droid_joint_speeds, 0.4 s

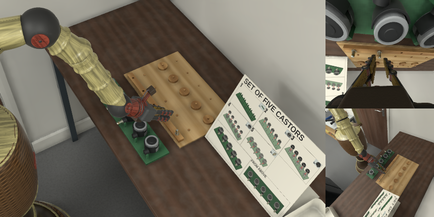R joints 1 19 59 81 -47 -28 -158, 697 85 65, 62 33 -71, -47 88 0, 25. Torso joints 262. Base. Camera 432 -1048 1491, 14 62 -77, 97 -23 -1

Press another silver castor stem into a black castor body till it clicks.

[0.00, 0.04, 0.03, -0.04, 0.04, -0.02, -0.04, 0.81, 0.000, 0.000, 0.000, 0.000]
